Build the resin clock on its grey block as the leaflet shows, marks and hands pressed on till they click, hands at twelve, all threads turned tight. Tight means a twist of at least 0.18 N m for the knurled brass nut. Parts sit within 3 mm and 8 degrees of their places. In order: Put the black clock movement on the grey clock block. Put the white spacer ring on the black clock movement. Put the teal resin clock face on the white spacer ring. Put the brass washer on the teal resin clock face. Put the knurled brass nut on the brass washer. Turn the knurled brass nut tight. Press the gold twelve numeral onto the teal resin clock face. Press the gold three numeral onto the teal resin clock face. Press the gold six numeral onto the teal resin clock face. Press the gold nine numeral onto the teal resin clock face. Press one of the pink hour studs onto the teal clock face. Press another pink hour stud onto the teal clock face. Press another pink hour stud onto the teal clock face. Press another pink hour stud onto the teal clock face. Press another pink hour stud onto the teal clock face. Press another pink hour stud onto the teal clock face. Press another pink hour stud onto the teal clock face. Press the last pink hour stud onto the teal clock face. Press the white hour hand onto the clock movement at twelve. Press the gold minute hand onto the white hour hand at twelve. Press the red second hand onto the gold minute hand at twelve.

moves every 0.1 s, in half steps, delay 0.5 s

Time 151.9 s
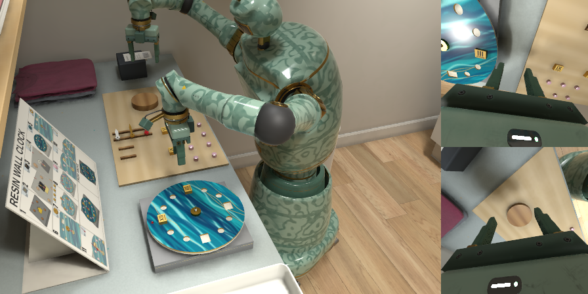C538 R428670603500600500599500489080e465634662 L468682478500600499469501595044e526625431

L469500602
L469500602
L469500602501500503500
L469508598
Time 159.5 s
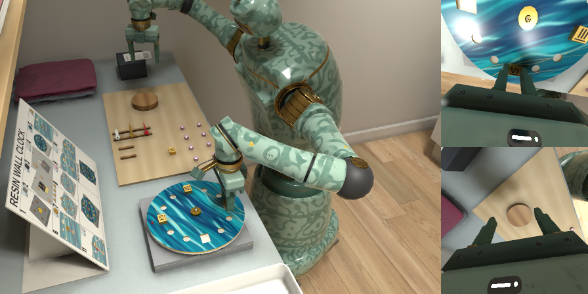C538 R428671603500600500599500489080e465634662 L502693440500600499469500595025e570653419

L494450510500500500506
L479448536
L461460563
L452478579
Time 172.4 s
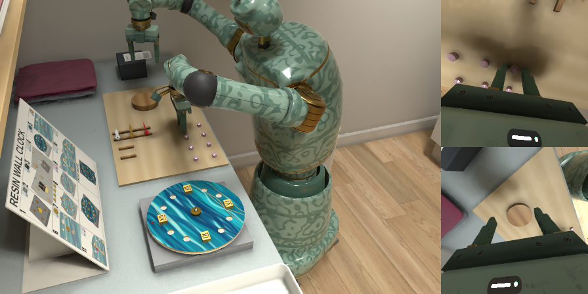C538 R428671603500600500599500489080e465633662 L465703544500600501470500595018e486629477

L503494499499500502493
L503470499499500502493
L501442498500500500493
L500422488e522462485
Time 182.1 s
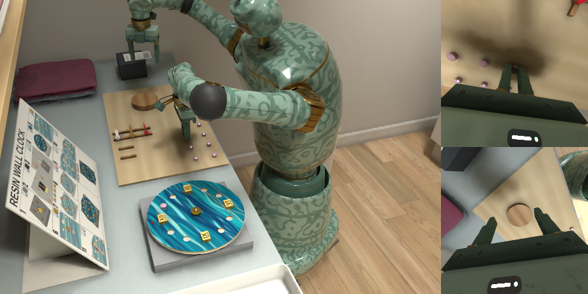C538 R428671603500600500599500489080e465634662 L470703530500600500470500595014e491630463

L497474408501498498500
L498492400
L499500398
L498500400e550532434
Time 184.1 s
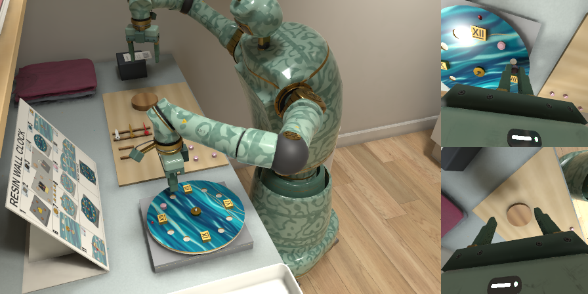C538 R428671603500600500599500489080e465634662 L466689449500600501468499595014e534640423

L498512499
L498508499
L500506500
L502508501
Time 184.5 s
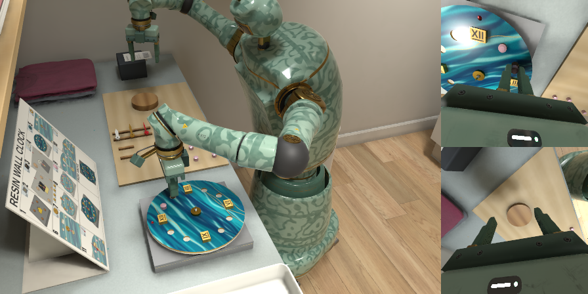C538 R428670603500600500599500489080e465634662 L466690449499600500469500595014e534641423

L502510501
L502514501
L502518501
L501520498
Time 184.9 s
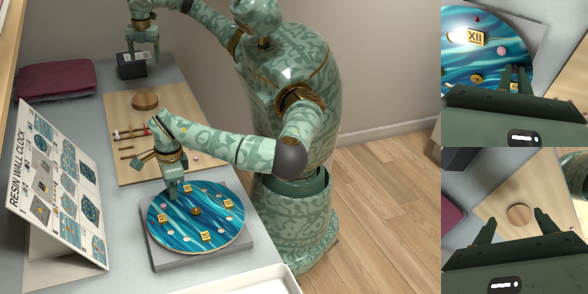C538 R428671603500600500599500489080e465634662 L465693449500600500469500595014e534642422

hold
hold
hold
L501510498
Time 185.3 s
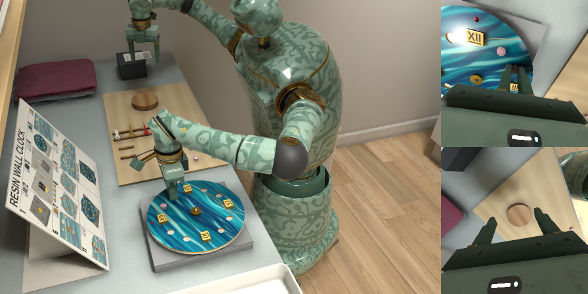C538 R428670603500600500599500489080e465634662 L465693449499600500469500595014e534642422

L501502498
L500500500
L500500500500500500513
hold
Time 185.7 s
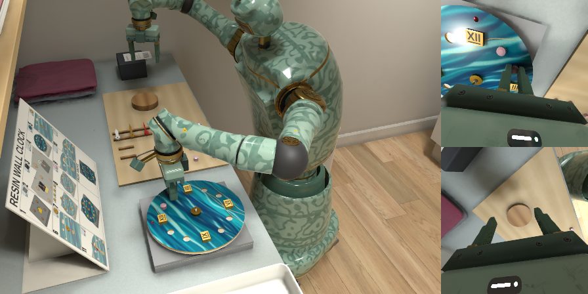C538 R428671604500600500599500489080e465634662 L465693449499600500469500595014e533642422

hold
hold
L502494501
L501470505
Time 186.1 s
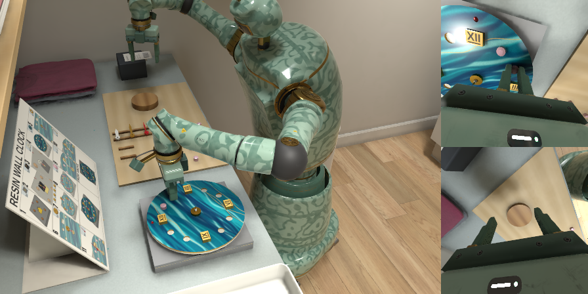C538 R428671603500600500599500489080e465634662 L465693449500600500469500595017e533642422

L503446515500500500505
L509446549
L512464583
L513482602
L514494607
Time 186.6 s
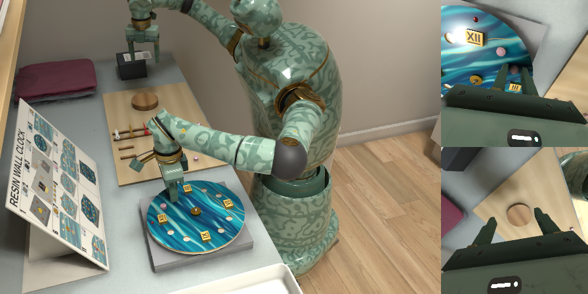C538 R428670603500600500599500489080e465634662 L465693449500600500469500595027e533642422

L514498607500500500500
L514498607
L515498610
L513500609
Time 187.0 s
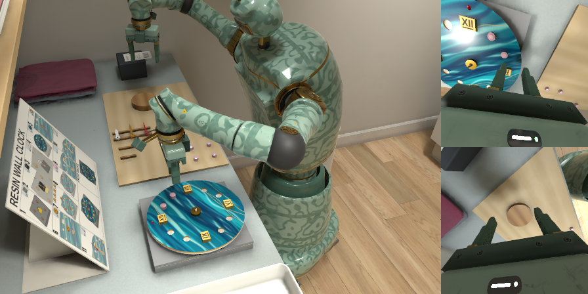C538 R428670603500600500599500489080e465634662 L467683459499600500469500595032e531635425

L513502609
L515508606
L513534590
L509560569500502500500
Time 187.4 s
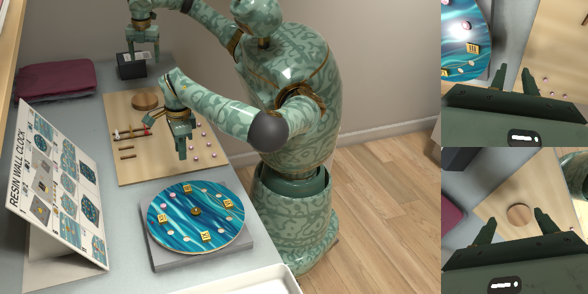C538 R428670603500600500599500489080e465634662 L470682485500600499469500595032e519627434

L505566540
L504556514502500501500
L503532502
L502510501
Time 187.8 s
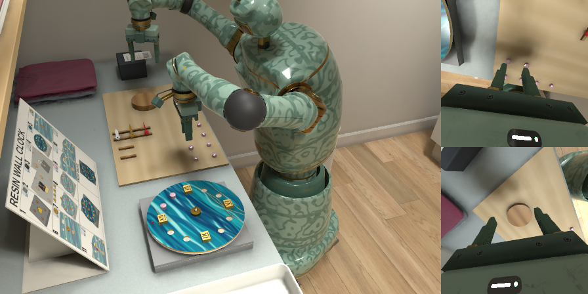C538 R428670603500600500599500489080e465634662 L473683506500600500469500595032e510622443

hold
hold
L500510500
L500522500
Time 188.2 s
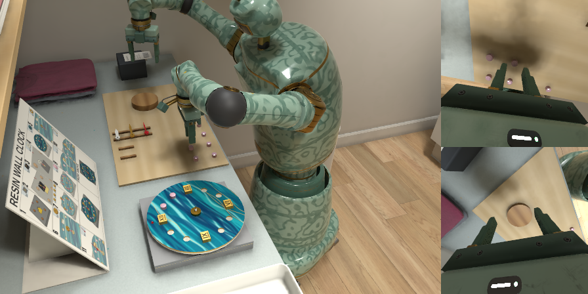C538 R428671603500600500599500489080e465634662 L474696515500600499469501595032e501627450

L500524500
L500520500
L500512500
hold
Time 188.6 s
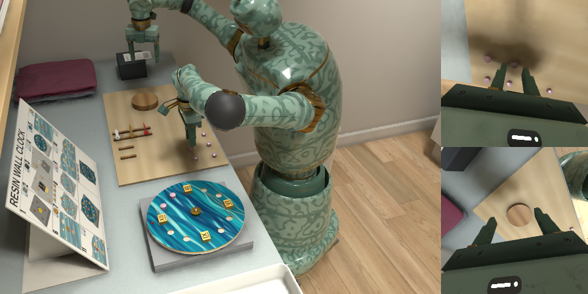C538 R428670603500600500599500489080e465634662 L474698516500600500469500595032e500628449

hold
hold
L500498500500500500483
hold
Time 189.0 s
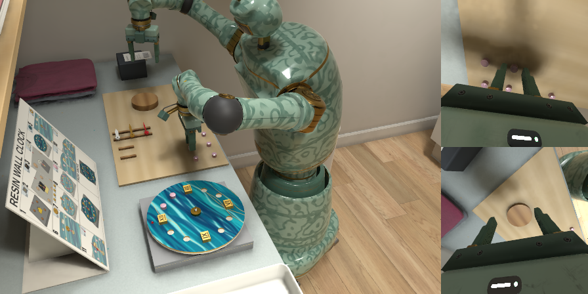C538 R428671603500600500599500489080e465634662 L474702515500600500469500595032e499631449

hold
hold
L502500501500500500492
L502500501500500500492
L502498501500500500493
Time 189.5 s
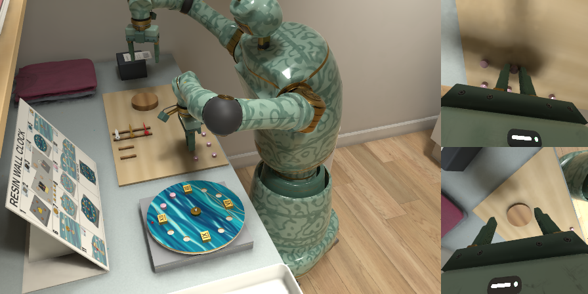C538 R428671603500600500599500489080e465634662 L474703515500600500469500595016e499631449

L503498499500500500493
L500484500500500500493
L500456500
L501430494
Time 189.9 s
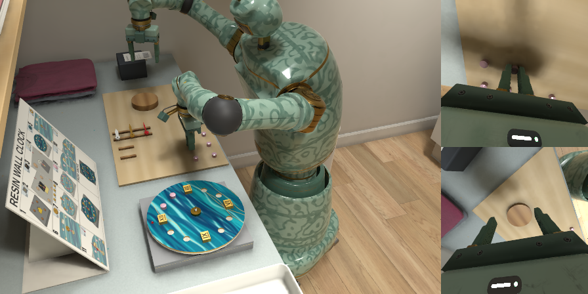C538 R428671603500600500599500489080e465634662 L474703516500600500469500595014e499631449

L505414480
L512424456e548472468
L519452428
L523478407
L524494398
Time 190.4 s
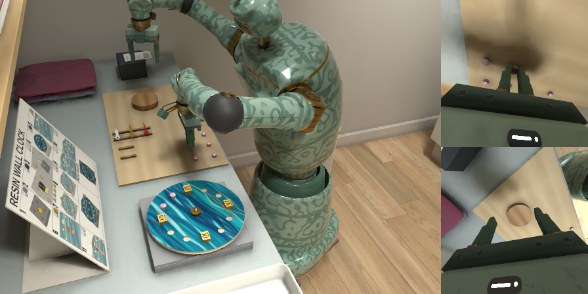C538 R428671603500600500599500489080e465634662 L474698516500600500469500595014e500628449

L525500397
L526502395
L525502397501500498500
L525500397
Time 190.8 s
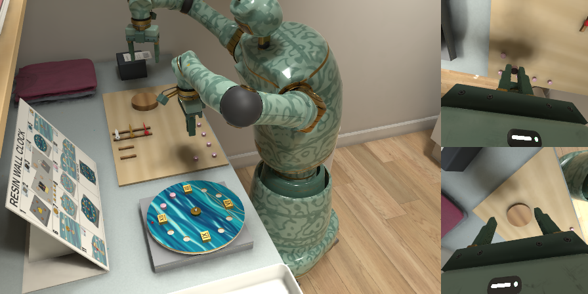C538 R428671603500600500599500489080e465634662 L476683503499600500469499595014e515623438

L524506398
L524516403
L520530421
L512544456
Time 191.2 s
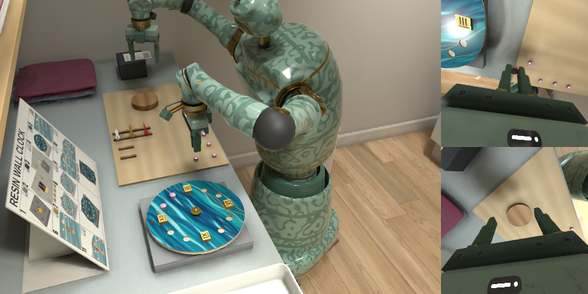C538 R428671603500600500599500489080e465634662 L480682483499600500469500595014e529628428

L504538484
L502518497
hold
hold
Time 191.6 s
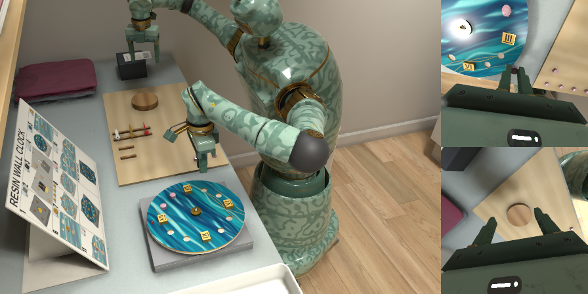C538 R428670603500600500599500489080e465634662 L486684459500600501469499595014e548639420

hold
L499504497
L498506496
L498506499
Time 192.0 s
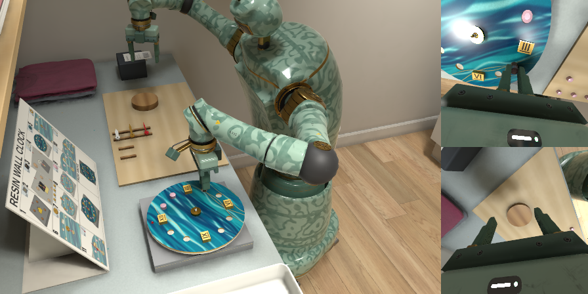C538 R428671603500600500599500489080e465634662 L486691455500600500469500595014e549642419

L498506499
L500508500
L500508500
L502508501
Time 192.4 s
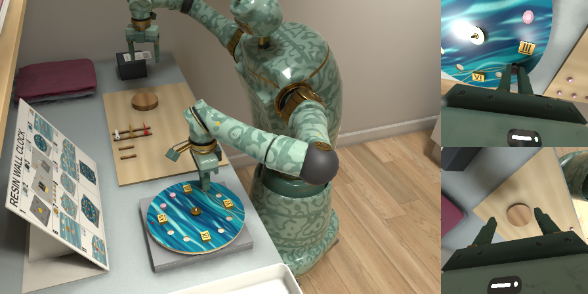C538 R428670603500600500599500489080e465634662 L486691455500600500469500595014e549642419

L502512501
L503514499
L503516499
L503516499
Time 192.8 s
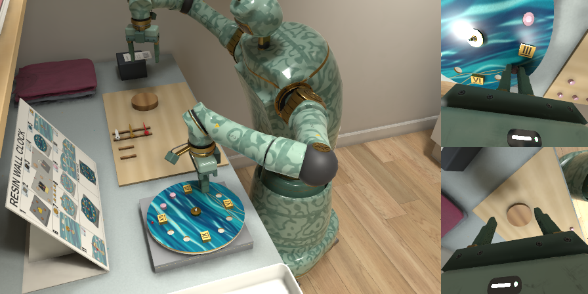C538 R428670603500600500599500489080e465634662 L486693455500600500469500595014e549643419

hold
hold
L503508499
L503502499
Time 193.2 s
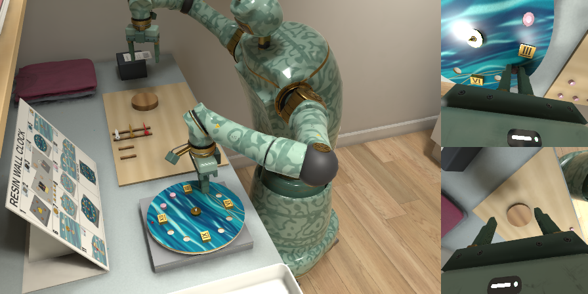C538 R428670604500600500599500489080e465634662 L486693455499600500469500595014e549643419

L503500499
L502500501500500500513
hold
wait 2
L500494500
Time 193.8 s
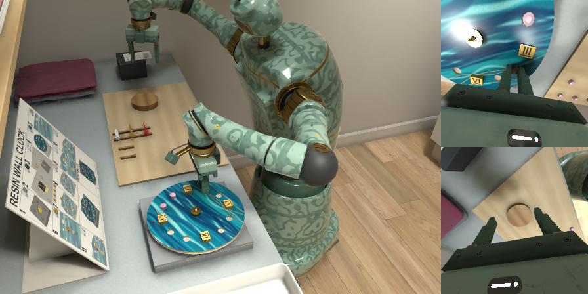C538 R428671603500600500599500489080e465634662 L486693455500600500469500595014e549643419

L501474503
L498452511500500500505
L494448538
L489458567
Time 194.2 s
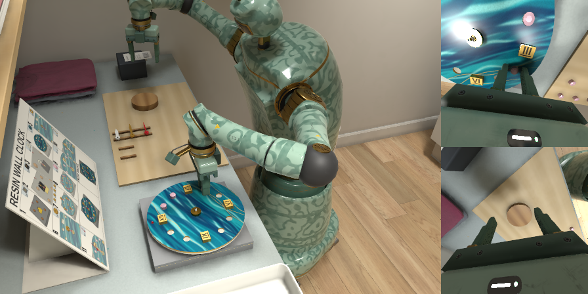C538 R428670603500600500599500489080e465634662 L486693455500600500469500595027e549643419

L486478584
L486492593
L485498598500500500500
L485500598
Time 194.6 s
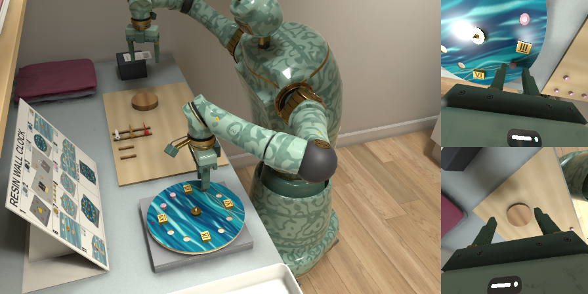C538 R428670603500600500599500489080e465634662 L485685459500600500469500595032e547639420

L485504595
L485512591
L488540574
L493564552501500503500
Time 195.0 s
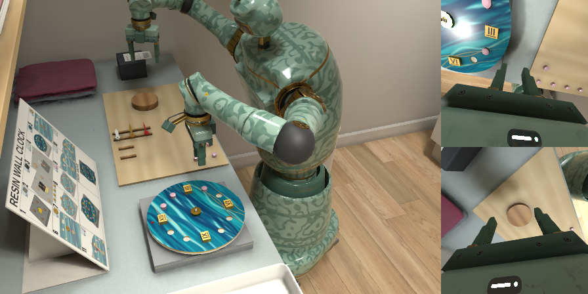C538 R428670603500600500599500489080e465634662 L482682476500600500469500595032e536632424

L497564526
L499550509502500501500
L502526501
L503508499
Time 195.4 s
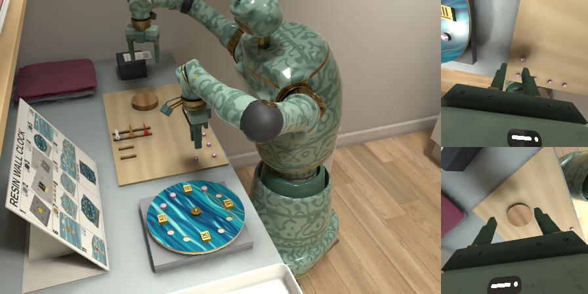C538 R428670603500600500599500489080e465634662 L479685496500600499469501595032e520625434

hold
hold
L500510500
L500522500
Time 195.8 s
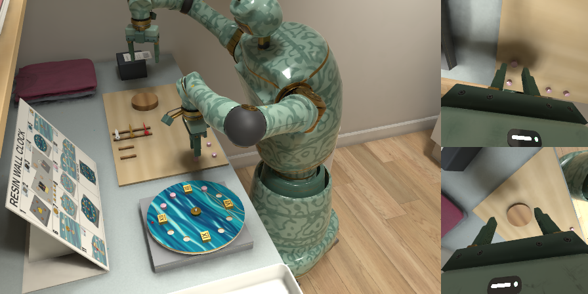C538 R428670603500600500599500489080e465634662 L478697501500600500469500595032e511631437

L501524498
L501520498
L500510500
hold
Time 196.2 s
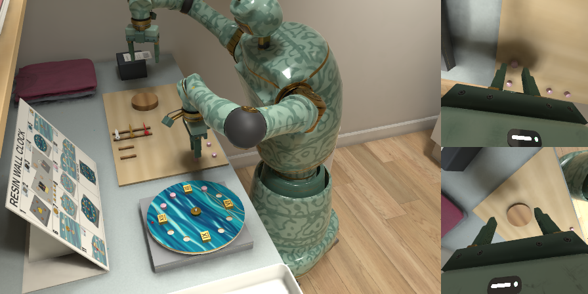C538 R428670603500600500599500489080e465634662 L479698501500600500469500595032e512631437

hold
L502500501500500500483
hold
hold
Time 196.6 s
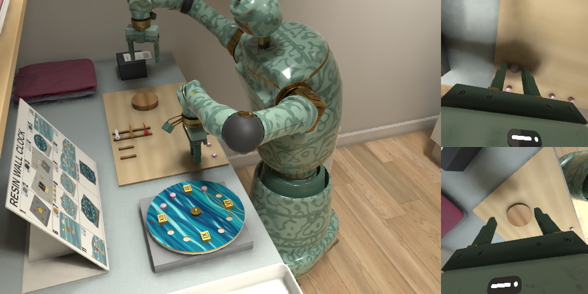C538 R428671603500600500599500489080e465634662 L478703501500600500469500595032e510635437

hold
L501498498500500500492
L501498498500500500492
L500494500500500500493
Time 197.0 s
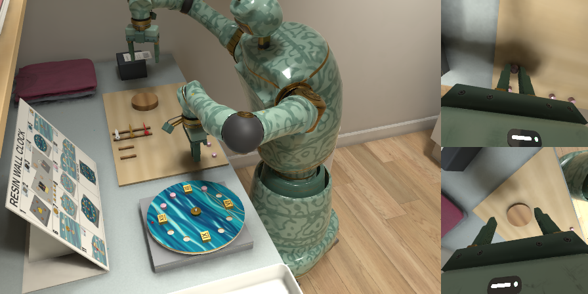C538 R428670603500600500599500489080e465634662 L478703501500600500469500595015e510635437

L500468500500500500493
L501438498500500500493
L506416485
L514414467
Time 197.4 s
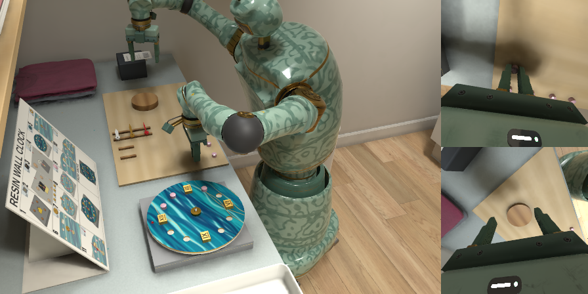C538 R428671603500600500599500489080e465634662 L478703501500600500469500595014e510635437

L524438438
L534472413
L540490398
L541498397
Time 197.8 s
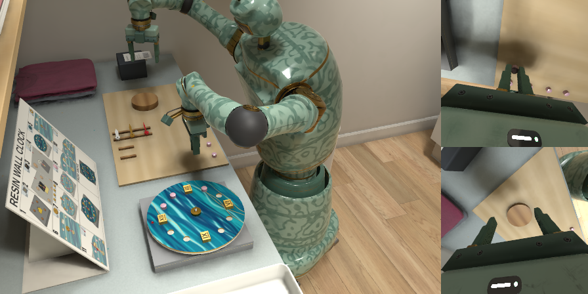C538 R428671603500600500599500489080e465634662 L479691499500600500469500595014e515628436

L541500397
L541502397
L539508396
L537516404500500500500
